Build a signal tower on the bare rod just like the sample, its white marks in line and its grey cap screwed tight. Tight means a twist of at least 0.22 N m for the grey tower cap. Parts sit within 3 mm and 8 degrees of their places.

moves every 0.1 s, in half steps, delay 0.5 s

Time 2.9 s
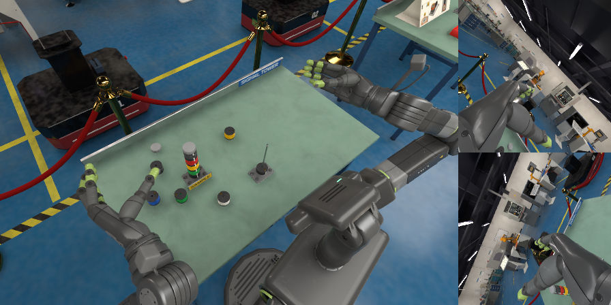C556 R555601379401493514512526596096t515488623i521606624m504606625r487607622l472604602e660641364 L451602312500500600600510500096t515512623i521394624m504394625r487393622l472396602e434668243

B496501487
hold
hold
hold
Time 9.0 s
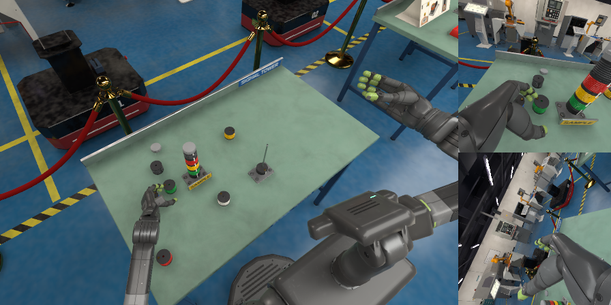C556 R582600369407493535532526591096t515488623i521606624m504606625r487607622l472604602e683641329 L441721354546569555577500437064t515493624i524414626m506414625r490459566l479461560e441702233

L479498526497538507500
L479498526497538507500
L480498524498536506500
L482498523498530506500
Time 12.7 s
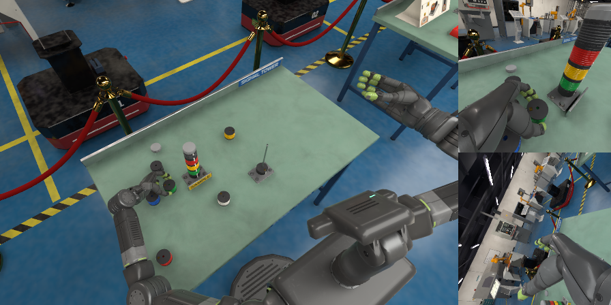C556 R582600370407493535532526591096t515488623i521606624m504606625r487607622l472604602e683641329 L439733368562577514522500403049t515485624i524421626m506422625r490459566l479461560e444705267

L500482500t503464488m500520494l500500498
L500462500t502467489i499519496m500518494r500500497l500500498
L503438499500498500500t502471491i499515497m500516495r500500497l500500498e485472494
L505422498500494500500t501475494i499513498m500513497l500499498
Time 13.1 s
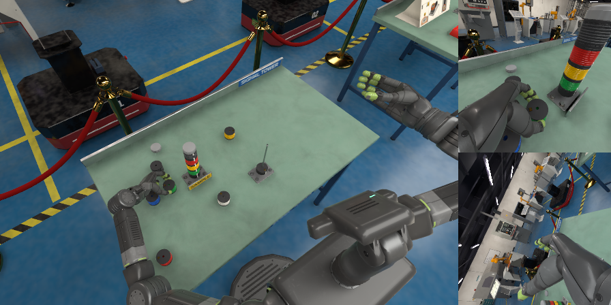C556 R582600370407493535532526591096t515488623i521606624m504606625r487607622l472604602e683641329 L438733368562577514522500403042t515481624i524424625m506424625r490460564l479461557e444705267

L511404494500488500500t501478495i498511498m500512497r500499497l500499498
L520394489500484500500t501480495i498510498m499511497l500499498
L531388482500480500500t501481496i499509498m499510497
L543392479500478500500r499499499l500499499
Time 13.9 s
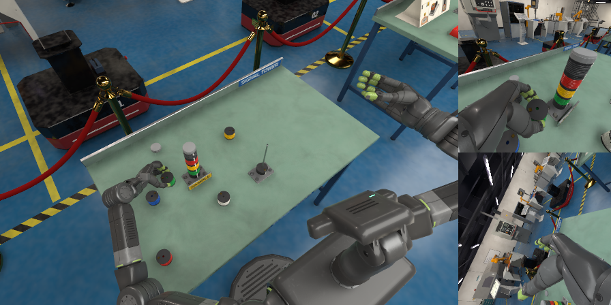C556 R582600370407493535532526591096t515488623i521606624m504606625r487607622l472604602e683641329 L440713367561577518529500404042t515481624i524424625m506424625r491459557l478459552e440698264

L599438490498472499500t502472493
L607448507499472497500t502473493e498470547
L610462521501472498500
L611470530501470498500t502475494i498512498m500513497
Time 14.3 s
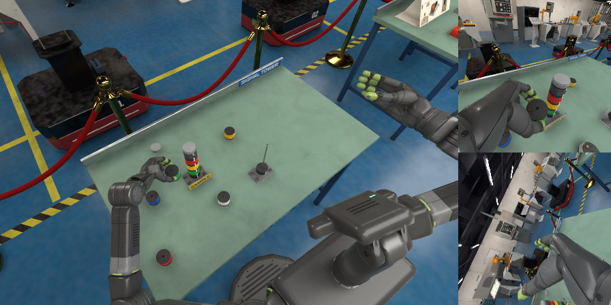C556 R582600370407493535532526591096t515488623i521606624m504606625r487607622l472604602e683641329 L450693363557577528544500410042t515482624i524425625m506425625r490458556l478458551e437692256

L612478537500470500500t502476494m500512497
L612484543498472499500i499511498
L610490549498474499500t502477495
L607496550500474500500
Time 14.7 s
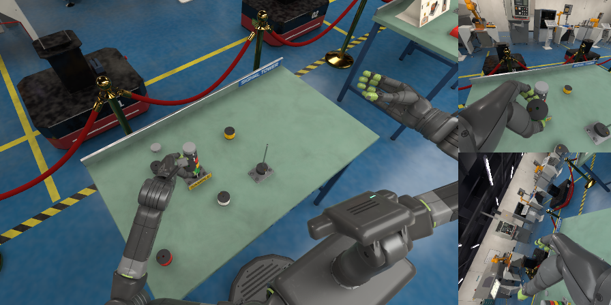C556 R582600369407493535532526591096t515488623i521606624m504606625r487607622l472604602e683641329 L468681360551577538560500420042t515481624i524425625m506425625r490457556l478458551e436686259

L603498550500474500500
L599498548500478500500e580468606
L589498542501482498500e575462586
L573498534500486500500e558450560
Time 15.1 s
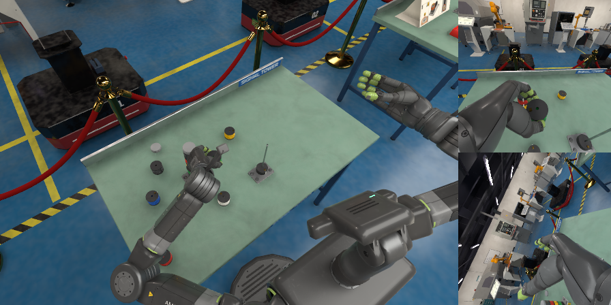C556 R583600370407493535532526591096t515488623i521606624m504606625r487607622l472604602e683641329 L490676367542577548575500433042t515481624i524425625m506425625r490457556l478458551e441682280

L552500525500488500500e541444538
L539498520500492500500e531446525
L520500510e518470514
Le509488506
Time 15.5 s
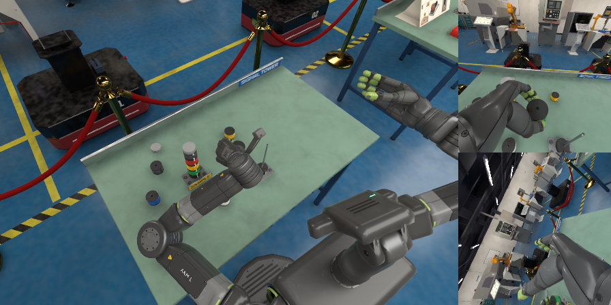C556 R583601370407493535532527591096t515488623i521606624m504606625r487607622l472604602e683640329 L510676377534577554584500446042t515482624i524425625m506425625r490457556l478458551e455676303

L498498499
hold
hold
hold
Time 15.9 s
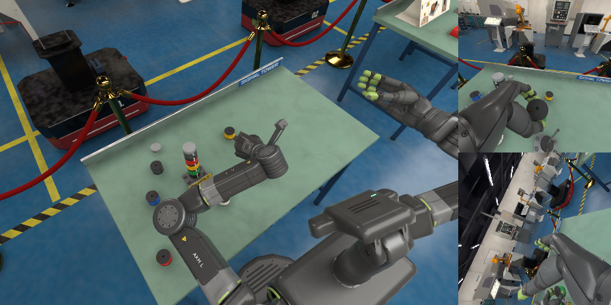C556 R583600370407493535532526591096t515488623i521606624m504606625r487607622l472604602e683640329 L522676383529577556589500454042t515482624i524425625m507425625r490457556l478458551e464667312

L515500506t503477494m499512497e513484510
L532502511497500501500e524468516
L547506517e539450522
L553506519497500503500t502474494i498512498m500513497e546454525
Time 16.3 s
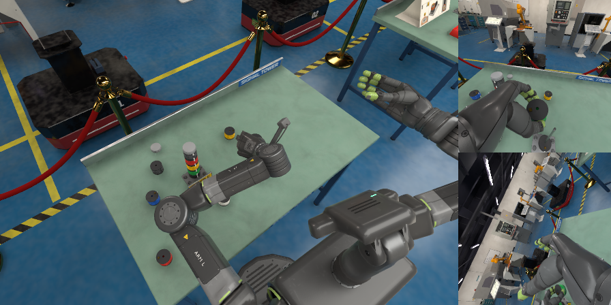C556 R583600370407493535532526591096t515488623i521606624m504606625r487607622l472604602e683640329 L523676384529577556589500454042t515482624i524425625m507425625r490457556l478458551e464665312

L545508516t502473493i498513497m500513496e544472524
L534508512496500500500e536484519
L517502507t502474493e520492510
Le512500507
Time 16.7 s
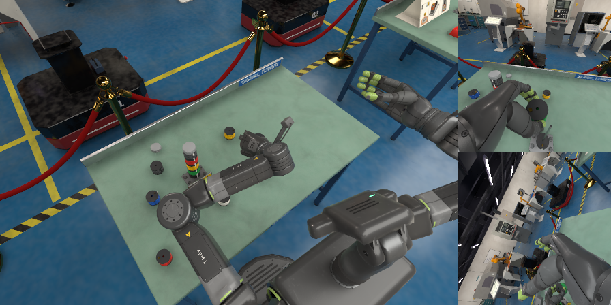C556 R582601370407493535532527591096t515488623i521606624m504606625r487607622l472604602e683640329 L526677385529578556589500454042t516482624i524425625m506425625r490457556l478458551e466663314

hold
hold
hold
hold
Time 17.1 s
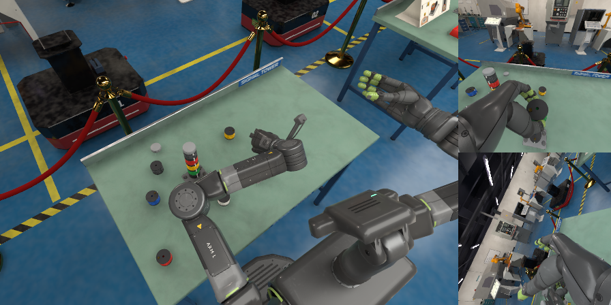C556 R583600370407493535532527591096t515488623i521606624m504606625r487607622l472604602e683640329 L535678388528580554589500454042t516482624i524425625m506425625r490457556l478458551e474657318

L498500499
L498504499
L496508499t501474494i499512498m500512497
L496510499
L498510499
L498510499
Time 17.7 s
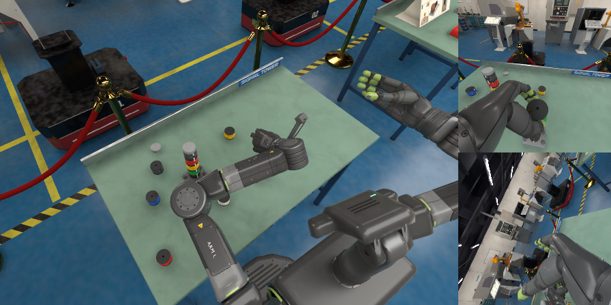C556 R583601370407493535532527591096t515488623i521606624m504606625r487607622l472604602e683640329 L535678388528580554589499454042t516482624i524425625m506425625r490457556l478458551e475657318

L498510499t501476494i499511498
hold
Lt502477495m500511497
hold
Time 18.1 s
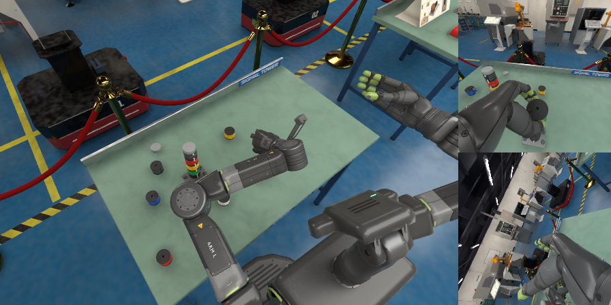C556 R583601370407493535532527591096t515488623i521606624m504606625r487607622l472604602e683640329 L535680388528580554589499454042t516482624i524425625m506425625r490457556l478458551e475658318

hold
hold
hold
Lt502476494m499512497
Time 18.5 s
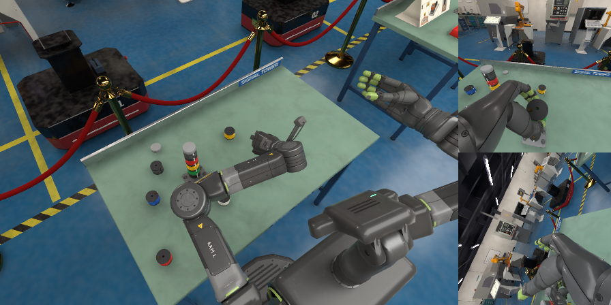C556 R583601370407493535532526591096t515488623i521606624m504606625r487607622l472604602e683640329 L535682388528580554589499454042t515482624i524425625m506425625r490457556l478458551e474659318

L496498499
hold
Lt502474494i499512498
L498498499m500513496
hold
L498508499500498500500
L498526499500496500500
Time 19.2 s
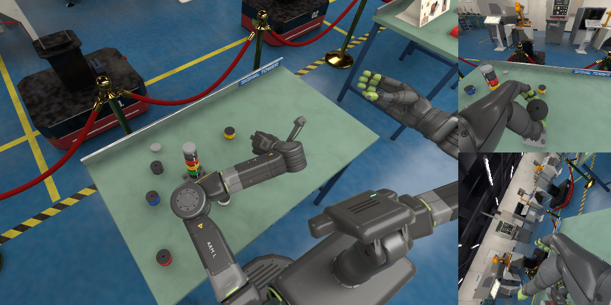C556 R583601370407493535532527591096t515488623i521606624m504606625r487607622l472604602e683640329 L535682388528580554589499454042t515482624i524425625m506425625r490457556l478458551e474659318

L499550497500492500500e508522507
L499568497502490501500e508530507
L499584497500488500500e511538509
L498592499500488500500t502475494i498511498m500512497e513548510
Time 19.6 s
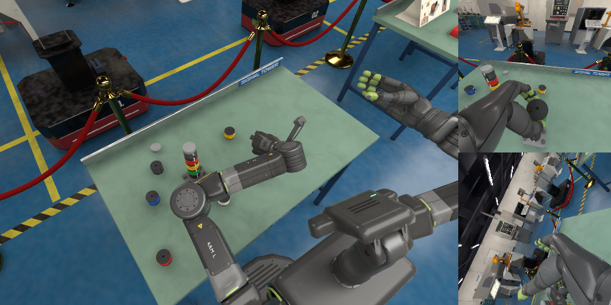C556 R583601370407493535532527591096t515488623i521606624m504606625r487607622l472604602e683640329 L535682388528580554589499454042t515482624i524425625m506425625r490457556l478458551e474659318

L498596499500488500500e515552510
L498594499500486500500e518552509
L499584497501488498500e519548507
L499574497501490498500e517550505
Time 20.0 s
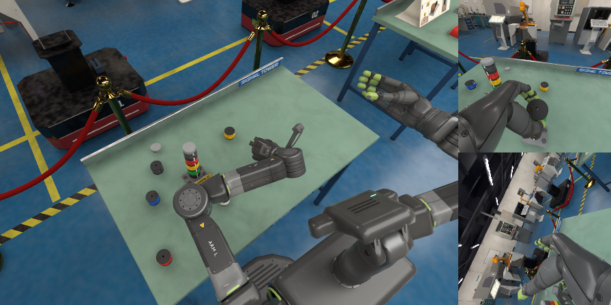C556 R583600370407493535532527591096t515488623i521606624m504606625r487607622l472604602e683640329 L535692388525579555591500459042t515482624i524425625m506425625r490457556l478458551e475663319

L498554499500494500500e513550501
L498534499500496500500e511542500
L498516499e507528499
hold
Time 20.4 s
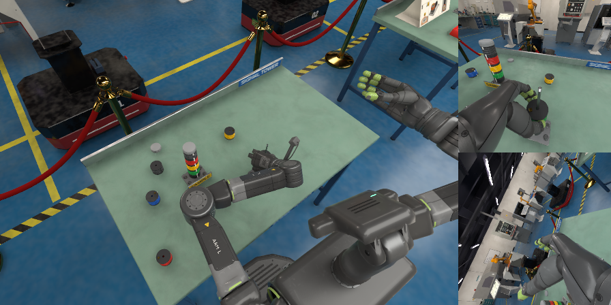C556 R583600370407493535532527591096t515488623i521606624m504606625r487607622l472604602e683640329 L535710388520580557594500467042t516482624i524425625m506425625r490457556l478458551e477672321

hold
hold
L498500499t500481496i500509499m500509498
Lt500493499i500503499m500503499
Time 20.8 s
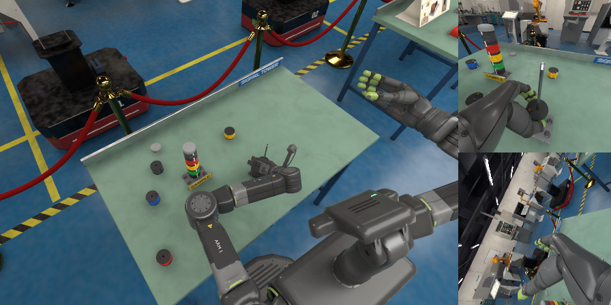C556 R583601370407493535532527591096t515488623i521606624m504606625r487607622l472604602e683640329 L535720388518579558596500471042t516482624i524425625m506425625r490457556l478458551e480681321

Lt500501500i500499500m500499500
Lt500501500i499499500m500499500
Lt500501500i499498500m500498500
Lt500502500i500498500m500498500
L498498499500506500500t500506500i500495500m500495500r500501501l500501501
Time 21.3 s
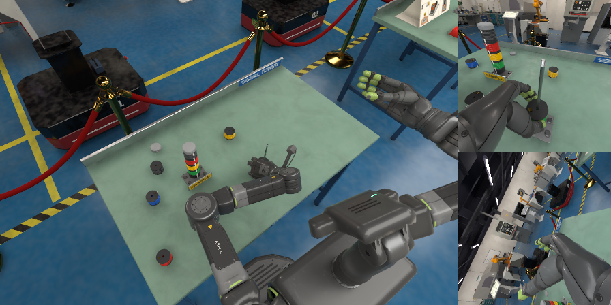C556 R583601370407493535532526591096t515488623i521606624m504606625r487607622l472604602e683640329 L535720388518579558596500471042t516482624i524425625m506425625r490457556l478458551e480683321

L496498500500512500500t500508500i500493500m500493500r500503503l500500503
L496498500500520500500t499506500r500502506l500501504
L493498501500526500500t499502500l501503504
L496498500500534500500r500500503l501502504
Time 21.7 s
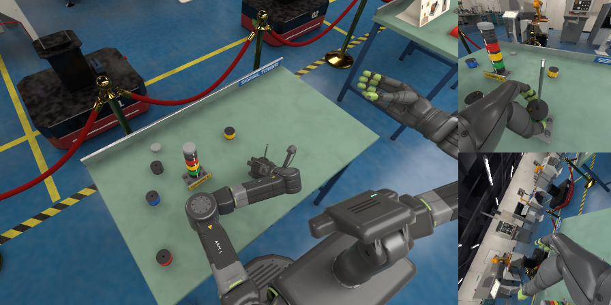C556 R583601370407493535532527591096t515488623i521606624m504606625r487607622l472604602e683640329 L535720388518579558596500471047t516484624i523422625m506423625r490457556l478458551e480683321

L493498501500538500500r500500502l501501504e454488475
L495500502500542500500r500500502
L494500504500542500500r500500502
L495498502500542500500r500500502l500500501
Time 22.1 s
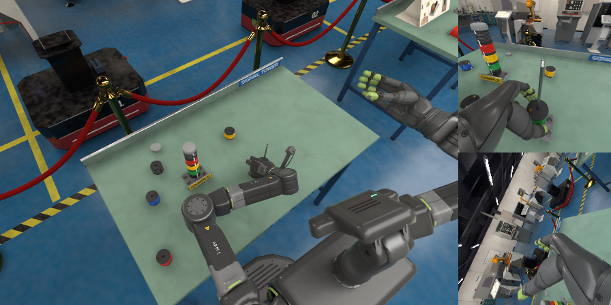C556 R583600370407493535532527591096t515488623i521606624m504606625r487607622l472604602e683640329 L535720388523579556593500462061t515492624i523415625m506416625r490460560l478459554e477682320

L495498502501540498500r500500502e461488469
L495498502501540498500
L497500503500542500500
L496500505500542500500
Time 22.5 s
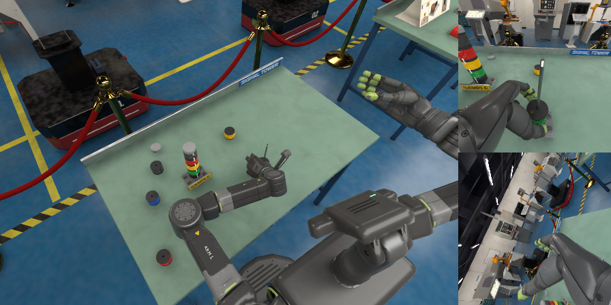C556 R583601370407493535532527591096t515488623i521606624m504606625r487607622l472604602e683640329 L535720388536580549580500440061t515491624i523415625m506415625r490460564l479461559e469681315

L496498505500538500500
L495496502501532498500
L496498500501528498500
L497498501500522500500e493480495
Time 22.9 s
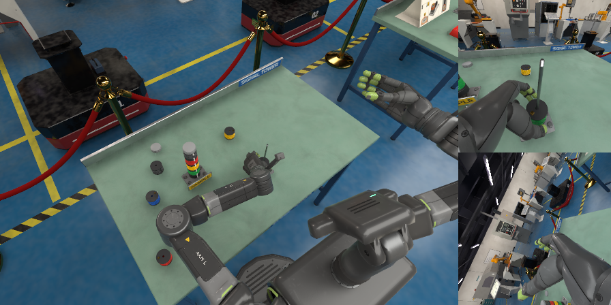C556 R583600370407493535532526591096t515488623i521606624m504606625r487607622l472604602e683640329 L535720389548579537561500421061t515491624i523415625m506415625r490460566l479461560e461679309

L497498501500516500500
L497498501500510500500
L498500499
hold
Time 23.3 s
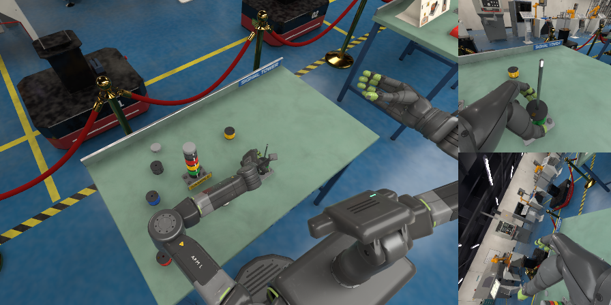C556 R583601370407493535532527591096t515488623i521606624m504606625r487607622l472604602e683640329 L535720389556579524540500409061t515491624i523415625m506415625r490460566l479461560e457677305

hold
Lt500494500i500506500m500506500
Lt500489500i500511500m500511500
Lt500488500i500512500m500511500
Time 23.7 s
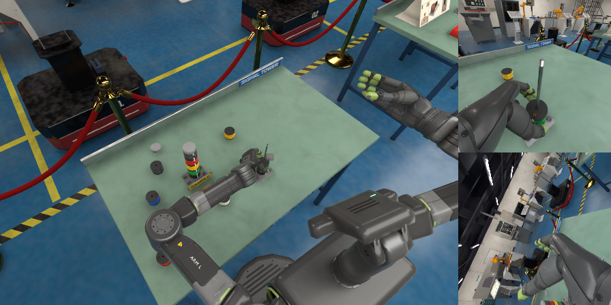C556 R583601370407493535532527591096t515488623i521606624m504606625r487607622l472604602e683640329 L535721389558579518531500405061t515491624i523415625m506415625r490460566l479461560e456674304

Lt501491499i500504500m500504499l500500499
Lt502478495i499509498m500509497r500500498l500500498
Lt503464488i498516496m500516494r500500497l501500497
L498498499500496500500t503462487i498518496m499518494r500500497
L496498499500490500500t503461486i498520495m499521493r500500497l501499497
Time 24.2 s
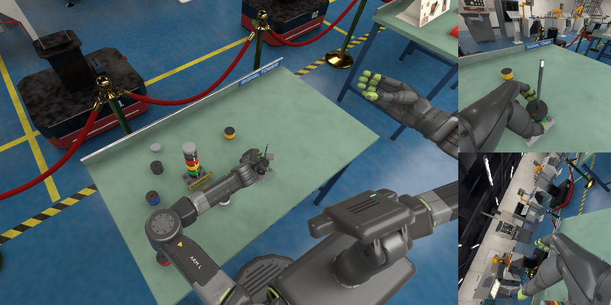C556 R583601370407493535532527591096t515488623i521606624m504606625r487607622l472604602e683640329 L535720389558579518531500405046t515484625i523423625m506423625r490460566l479461560e456674304

L496496499500482500500t503463488i499519496m499520494r500500497
L497496497500474500500t503467490i499517496m500518495r500500497l500500498
L500496496500466500500t502471491i499514497m500514496r500500497l500500498
L500498496501460498500t501475494i499511498m500511497l500500498
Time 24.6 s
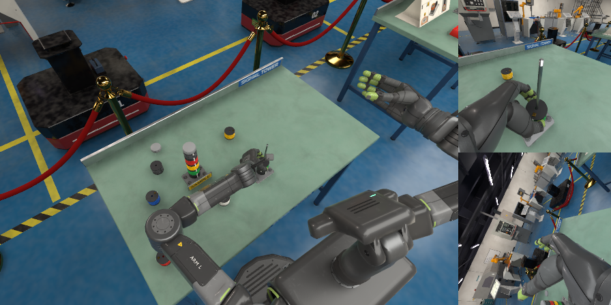C556 R583601370407493535532527591096t515488623i521606624m504606625r487607622l472604602e683640329 L535721389558580518531500405041t515481624i523425625m506424625r490460563l479461557e456674304

L500498496501458498500t500480496i499509499m500509498r500499498l500499498e527510524
L500498496500456500500t500482496i499508499m500508498r500499498
L500498494500456500500t500483497i499507499l500499499
L502500494500456500500r499499499l500499499
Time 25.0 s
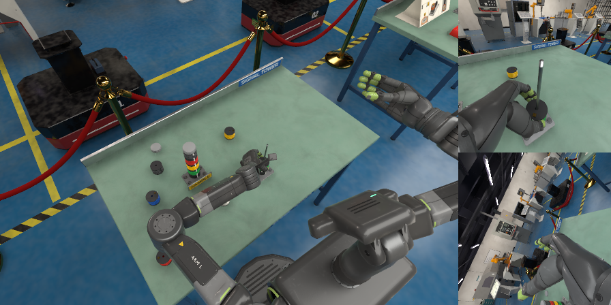C556 R583601370407493535532527591096t515488623i521606624m504606625r487607622l472604602e683640329 L535720389555580526543500410041t516481624i524426625m506425625r490460560l479460554e456676305

L502500494500456500500t501480496i499508498m500509498
L502498494500456500500t501477495i499510498m500511498r500498499e550502537
L502498494500458500500t501476494m500511497
L501498496499460502500t501474494i499511498m499512497
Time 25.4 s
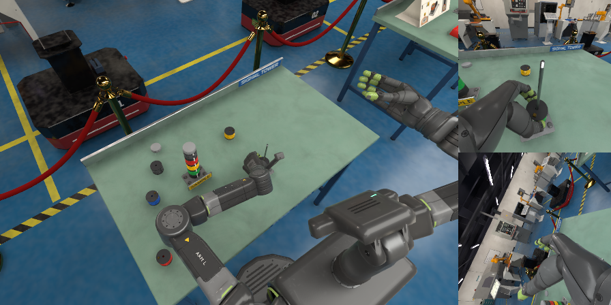C556 R583600370407493535532526591096t515488623i521606624m504606625r487607622l472604602e683640329 L535720389546579540566500425042t515482624i524425626m506425625r490459557l479459552e461679309

L501498496498464499500
L500498496498468499500t501475494
L500502496500478500500
L499508497500488500500
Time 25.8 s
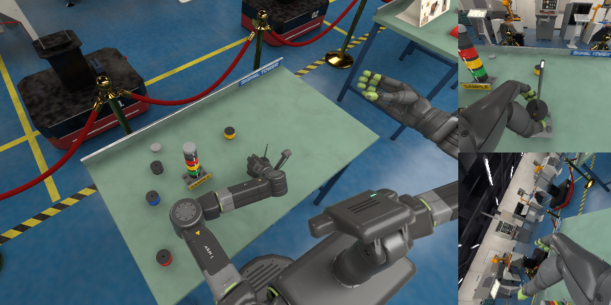C556 R583601370407493535532527591096t515488623i521606624m504606625r487607622l472604602e683640329 L535720388532579552585500448042t515482624i524425625m507425625r490458556l478458551e469681315

L497510497500496500500
hold
hold
L496500499500500500500
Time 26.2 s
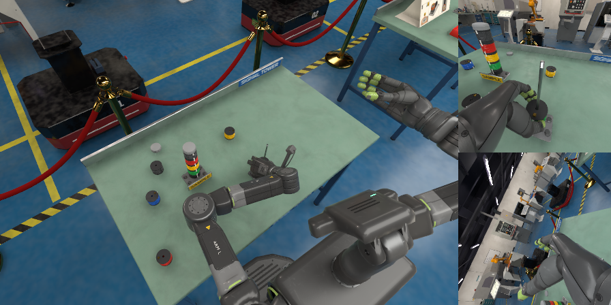C556 R583601370407493535532527591096t515488623i521606624m504606625r487607622l472604602e683640329 L535720388520580557595499468042t515482624i524425625m506425625r490457556l478458551e478682320

hold
L498498499
hold
hold
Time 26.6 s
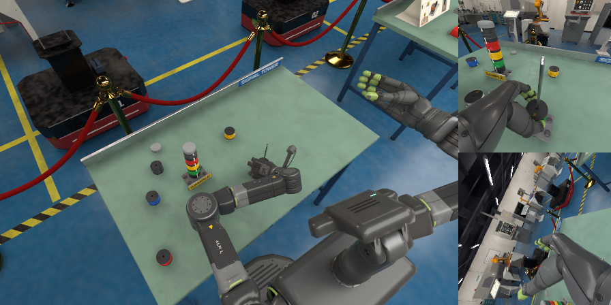C556 R583601370407493535532527591096t515488623i521606624m504606625r487607622l472604602e683640329 L535721388518579558596499472042t516482624i524425625m506425625r490457556l478458551e480684321

hold
L498498499500500500500
hold
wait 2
Lt501477495i499510498m500511497
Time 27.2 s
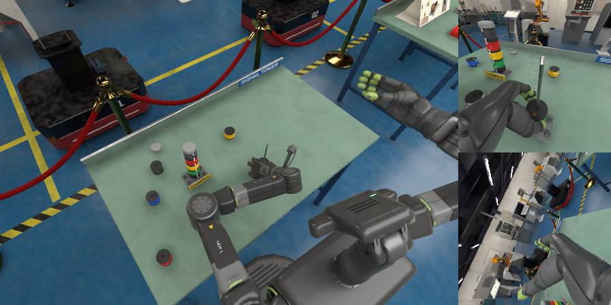C556 R583601370407493535532527591096t515488623i521606624m504606625r487607622l472604602e683640329 L535721388517579558596499472042t515482624i524425625m506425625r490457556l478458551e480684321

L497500497t500489498i499505499m500505499
L497500497500502500500t500501500i500499500m500500501
Lm500499500
Lt500501500i500498500m500498500
Lt500501500i500498500m500498499
L497498497t500503500i500497500m500497500
L492492482t500508500i500492500m500492500r500502503l500501503
L486486464t500508500i500492500m500492500r500502506
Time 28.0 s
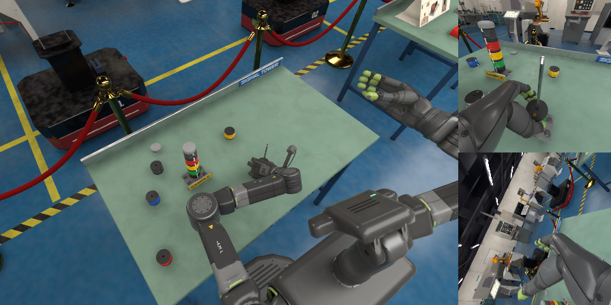C556 R583601370407493535532527591096t515488623i521606624m504606625r487607622l472604602e683640329 L535721388517580558596500472045t515484625i524424625m506424626r490457556l478458551e480684321

L479476444503500499500r500502506l501503504
L468470435505500498500t500502500r500500502l501501504
L448460451508500497500r500500502l500501504e442484468
L429458484512500496500r500500502e434474460
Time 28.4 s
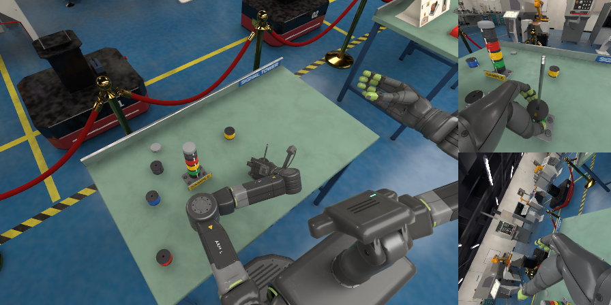C556 R583601370407493535532526591096t515488623i521606624m504606625r487607622l472604602e683640329 L535721388518580558596500471051t515486625i524421625m506421625r490457556l478459551e480684321

L423464536514500497500l500500502e444478462
L430478577517500496500r500500502e464488472
L437488602517500494500r500500502e481496484
L441494608519500495500e490502492
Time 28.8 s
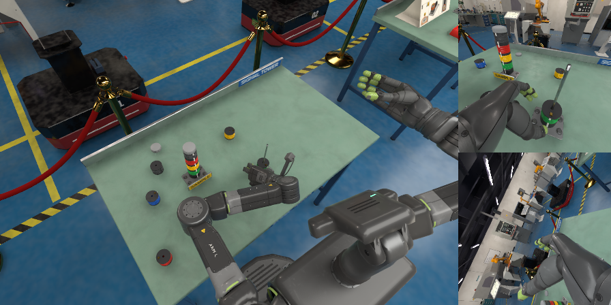C556 R583600370407493535532526591096t515488623i521606624m504606625r487607622l472604602e683640329 L531717378518578560596499471064t515493625i524414625m506414625r490460562l479461556e474684318

L441500608519500495500e499510497
L441508608519502495500e506516502
R496498499 L443518604519502495500e512522507
L447526599517500496500e521524513
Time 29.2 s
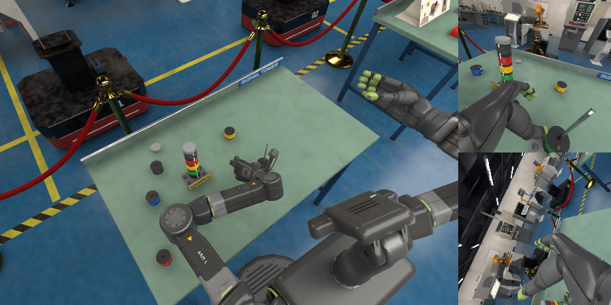C556 R583600370407493535532526591096t515488623i521606624m504606625r487607622l472604602e683640329 L518711386520571567596500471064t515493625i524414625m506414625r490460565l478461559e464680311

L455532585514500497500e524526514
L463534571512500496500e526524515
L472532553510500497500
L481526536
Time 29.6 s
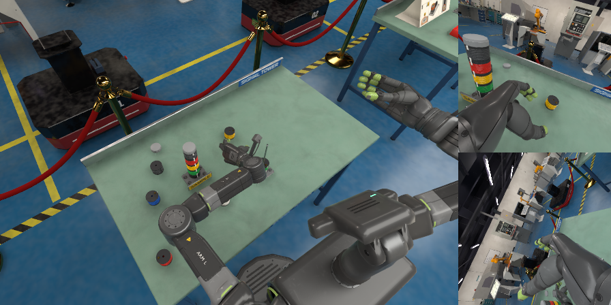C556 R583601370407493535532527591096t515488623i521606624m504606625r487607622l472604602e683640329 L507711407523562575596500471064t515493625i524414625m506414625r490460566l478461559e463681310

L490514520503500499500
hold
hold
L499500497
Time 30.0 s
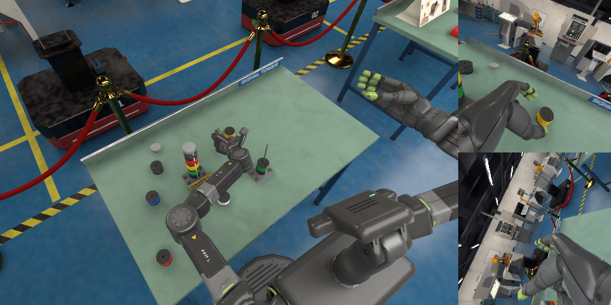C556 R583601370407493535532527591096t515488623i521606624m504606625r487607622l472604602e683640329 L499717423525555580596500470064t515493625i524414625m506414625r490460566l478461559e467686312

hold
hold
L501510507
L506522517
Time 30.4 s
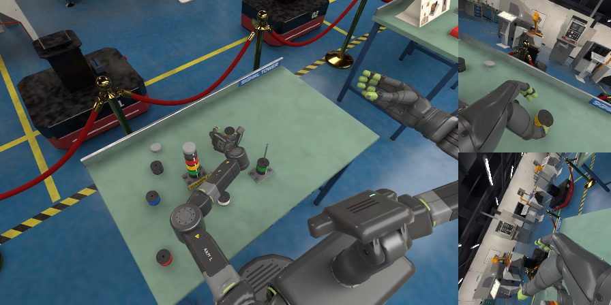C556 R583601370407493535532527591096t515488623i521606624m504606625r487607622l472604602e683640329 L497719427525554581595500470064t515493625i524414625m506414625r490460566l478461559e469688314

L510536530502500501500
L511540537
L511544537
L510540534e555532518
L507534526
L505524519
